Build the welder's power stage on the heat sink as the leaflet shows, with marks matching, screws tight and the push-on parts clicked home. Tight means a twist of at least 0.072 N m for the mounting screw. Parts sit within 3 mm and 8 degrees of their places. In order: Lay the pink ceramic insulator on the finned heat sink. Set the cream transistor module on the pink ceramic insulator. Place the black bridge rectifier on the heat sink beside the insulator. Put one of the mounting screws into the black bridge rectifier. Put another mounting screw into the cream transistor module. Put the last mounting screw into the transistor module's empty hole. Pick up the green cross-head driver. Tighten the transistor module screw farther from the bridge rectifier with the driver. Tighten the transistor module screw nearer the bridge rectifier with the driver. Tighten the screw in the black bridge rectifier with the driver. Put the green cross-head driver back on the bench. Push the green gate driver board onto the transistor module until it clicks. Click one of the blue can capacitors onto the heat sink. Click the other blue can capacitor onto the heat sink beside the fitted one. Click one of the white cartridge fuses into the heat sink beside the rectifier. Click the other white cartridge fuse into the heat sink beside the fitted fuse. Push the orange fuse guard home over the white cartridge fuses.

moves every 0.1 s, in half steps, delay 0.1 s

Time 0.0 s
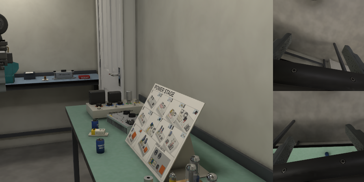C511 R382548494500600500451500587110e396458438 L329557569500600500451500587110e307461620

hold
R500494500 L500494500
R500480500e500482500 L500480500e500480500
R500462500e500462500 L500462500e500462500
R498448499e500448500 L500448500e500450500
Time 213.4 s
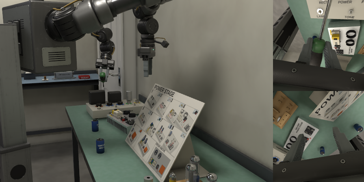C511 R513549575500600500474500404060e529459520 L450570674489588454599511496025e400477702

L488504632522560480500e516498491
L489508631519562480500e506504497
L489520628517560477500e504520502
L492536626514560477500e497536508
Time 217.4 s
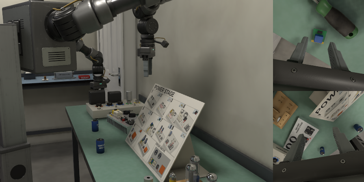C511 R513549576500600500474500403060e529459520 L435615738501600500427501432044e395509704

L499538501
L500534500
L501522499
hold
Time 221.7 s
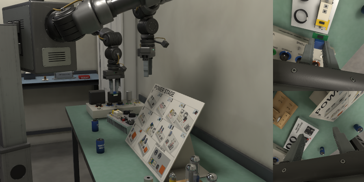C511 R513549575500600500474500403060e529459520 L470586640500600500413500451019e432490678

L507580475
L503562492
L500534500
hold
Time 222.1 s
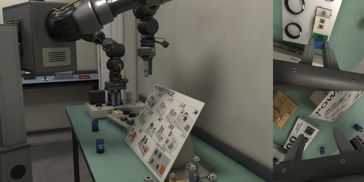C511 R513549576500600500474500403060e529459520 L471599637500600500413500452019e434499674

L500500500
hold
hold
L501502501
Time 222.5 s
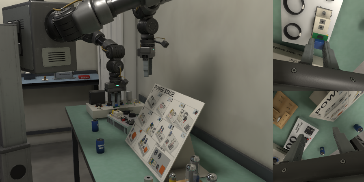C511 R513549575500600500474500403060e529459520 L471599637500600500413500452019e434499674

L500504503
L500506503
L499506501
L500508500
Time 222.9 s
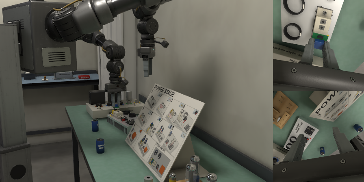C511 R513549576500600500474500403060e529459520 L471600637500600500413500451019e434500674

L500510500
L500510500
L500508500
L500508500
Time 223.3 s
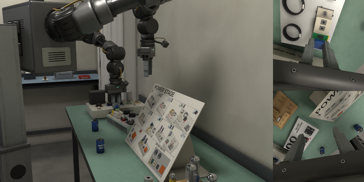C511 R513549575500600500474500403060e529459520 L472601637500600500413500451019e434501674

hold
hold
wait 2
L499506499
hold
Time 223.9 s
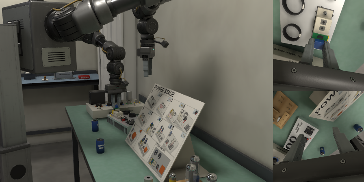C511 R513549575500600500474500403060e529459520 L472601637500600500413500451019e434501674

L500506497
L501506499
hold
L501506501
hold
L500506503
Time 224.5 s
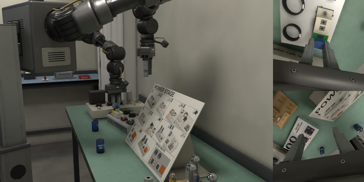C511 R513549575500600500474500403060e529459520 L472601637500600500413500452019e434501674

L497506503
L497506500
hold
L497506497
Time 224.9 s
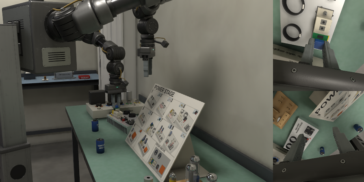C511 R513549575500600500474500403060e529459520 L472601637500600500413500451019e434501674

hold
L500506497
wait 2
L500506500
hold
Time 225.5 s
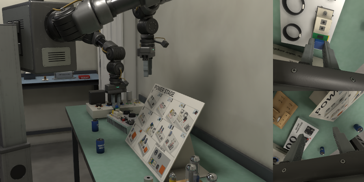C511 R513549575500600500474500403060e529459520 L472601637500600500413500451019e435501674

L500508500
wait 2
L500496500
L499484499
L500482500
hold
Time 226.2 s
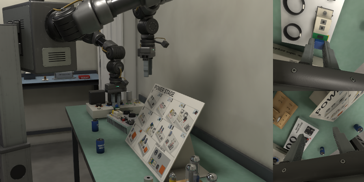C511 R513549576500600500474500403060e529459520 L472600637500600500413500452019e434500674

hold
hold
hold
L500504500493498495500
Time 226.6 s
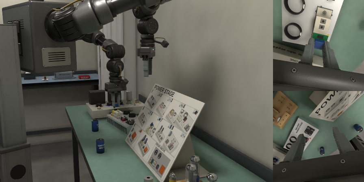C511 R513549575500600500474500403060e529459520 L472599637500600500413500452019e434499674

L500506500488498492500
L499508501489498494500
L497506500
L499508499
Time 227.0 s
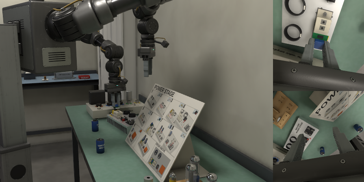C511 R513549576500600500474500403060e529459520 L471600637504600494413500450019e431501678

L500510497
L501510499
L500508500
L500508500
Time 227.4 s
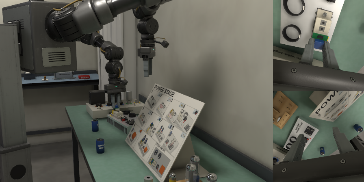C511 R513549575500600500474500403060e529459520 L471601637503600494413500450019e431502678

hold
hold
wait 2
L500506500
L501506499
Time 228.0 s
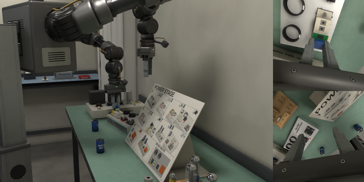C511 R513549575500600500474500403060e529459520 L471602637504600494413500450019e431502678

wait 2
L503506500
hold
L501506501
L500506503
hold
L499506501
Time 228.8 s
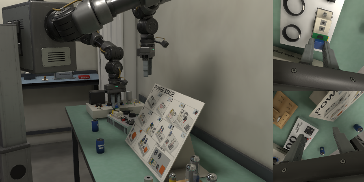C511 R513549575500600500474500403060e529459520 L471602637503600494413500450019e431502678

L497504500
L499504499
L500504497
L503502497
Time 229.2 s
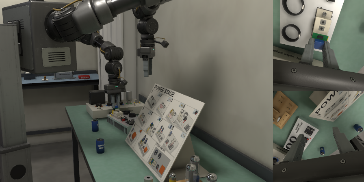C511 R513549576500600500474500403060e529459520 L471602637503600494413500450019e431503678

hold
hold
L501498499
L501500499
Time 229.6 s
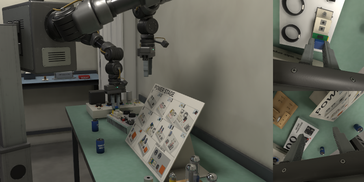C511 R513549576500600500474500403060e529459520 L471602637503600494413500450019e431503678

hold
L501502499
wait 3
L501508499
L501516499
L501522499e502510496
